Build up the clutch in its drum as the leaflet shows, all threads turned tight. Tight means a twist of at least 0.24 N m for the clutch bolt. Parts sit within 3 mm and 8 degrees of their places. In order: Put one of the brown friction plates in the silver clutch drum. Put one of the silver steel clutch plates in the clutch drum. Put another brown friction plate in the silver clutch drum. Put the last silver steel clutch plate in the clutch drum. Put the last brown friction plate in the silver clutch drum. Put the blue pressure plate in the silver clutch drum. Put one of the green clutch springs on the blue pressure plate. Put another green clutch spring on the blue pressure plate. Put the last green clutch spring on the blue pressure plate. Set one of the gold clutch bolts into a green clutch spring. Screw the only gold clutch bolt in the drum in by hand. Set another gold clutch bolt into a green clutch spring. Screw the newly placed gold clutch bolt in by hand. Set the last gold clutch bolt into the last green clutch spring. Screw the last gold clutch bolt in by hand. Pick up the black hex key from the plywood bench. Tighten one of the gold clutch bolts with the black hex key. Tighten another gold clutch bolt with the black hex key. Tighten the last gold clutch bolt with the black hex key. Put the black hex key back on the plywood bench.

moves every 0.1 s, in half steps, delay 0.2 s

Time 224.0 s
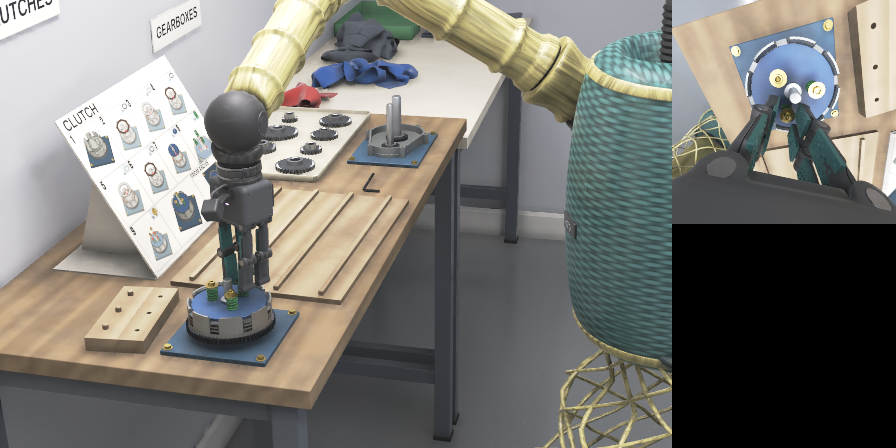C523 R464673623500600500431500572023e509578728

R469500482
R465502467
R483502470
R513500489
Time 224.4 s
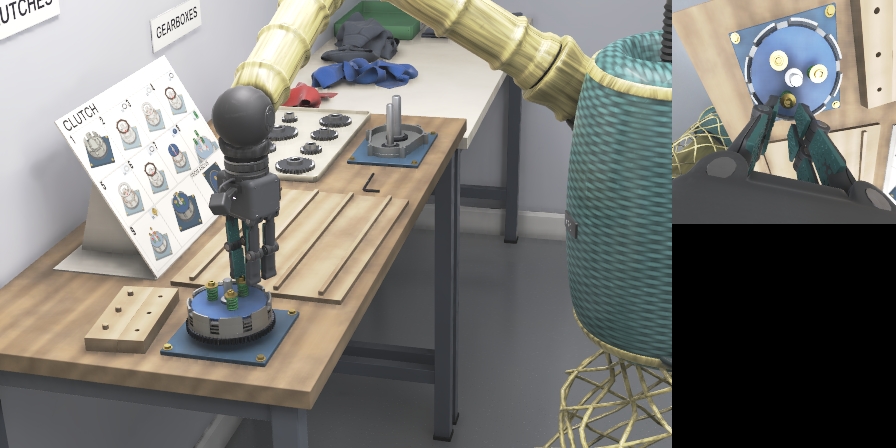C523 R464673624500600500430500572022e509578730

R536498519
R541498532
R521496528e511484526
R491498508
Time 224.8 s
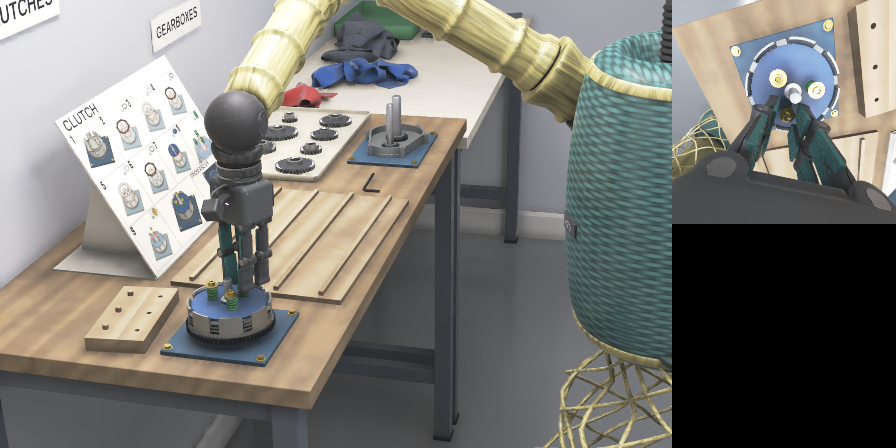C523 R464673623500600500431500572023e509578728

R467500481
R467502471
R492502487
R517498507
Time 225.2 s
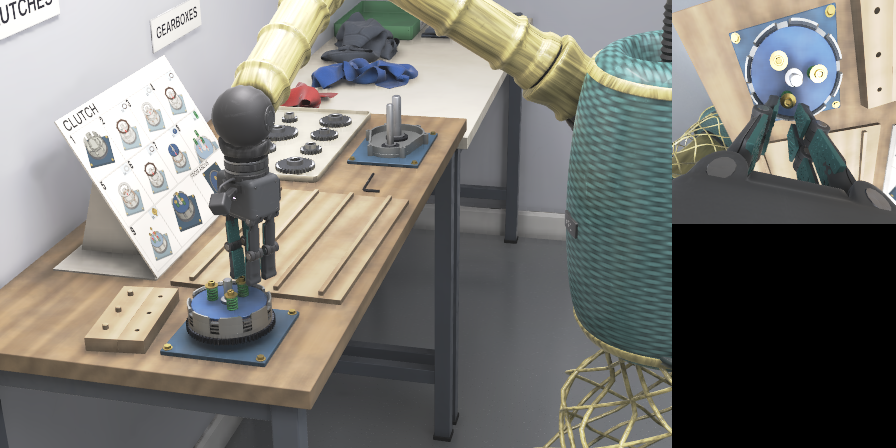C523 R464673624500600500430500572023e510578729

R519488511
R509488504
hold
hold
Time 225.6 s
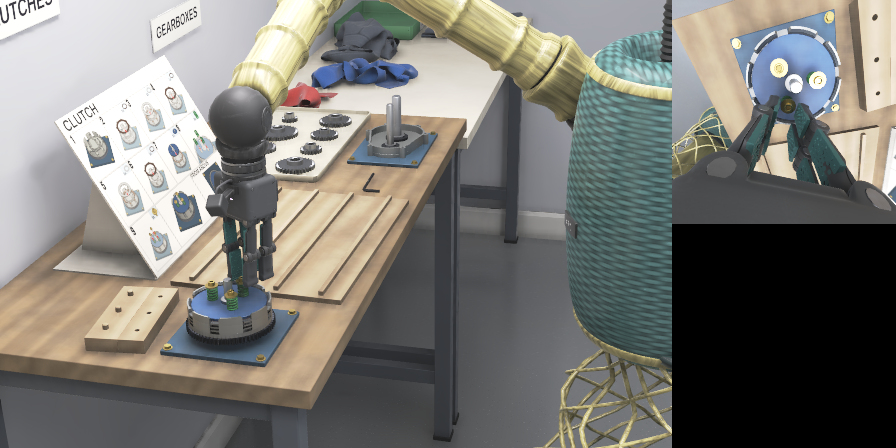C523 R464672624500600500431500572022e510577729

hold
hold
R498500503500478500492
R495500506500454500500
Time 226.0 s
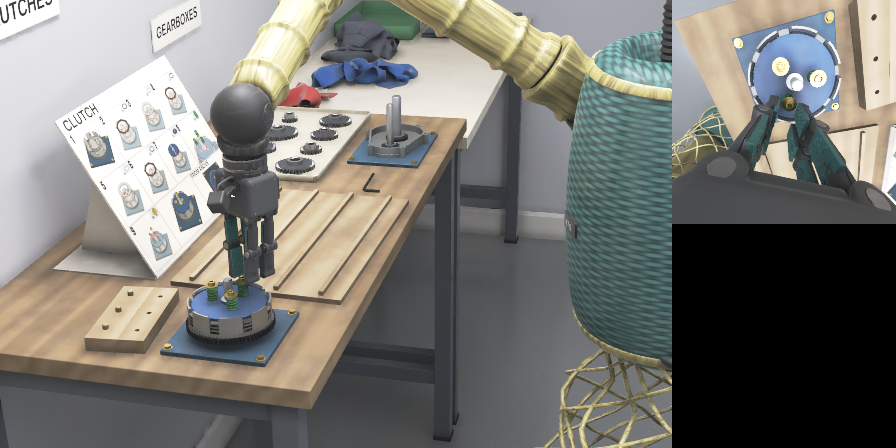C523 R465671624500600500431500572022e510577729

R491502508500430500500
R486502505500410500500
R485502504502400501500
R484502501502406501486
